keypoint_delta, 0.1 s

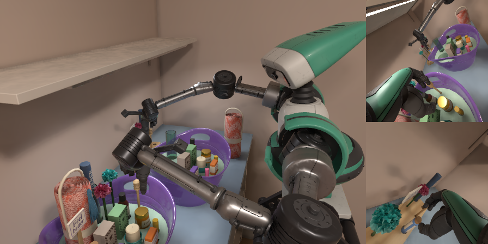R -184 518 1172, -5 98 21, -19 -21 96, 38, tips 15 21 124, 23 73 125, 6 74 125, -10 40 66, -21 39 60. L -118 415 618, -3 98 18, 20 18 -96, 43, tips 15 -18 124, 24 -76 125, 6 -76 125, -10 -40 66, -21 -39 60. Base. Camera 684, -1 37 93, 100 2 0

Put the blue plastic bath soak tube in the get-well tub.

R500522500t500500500i500500500m500500500r500500499l500500500 L500500500t500500500i500500500m500501500r500500500l500500500 B500500500
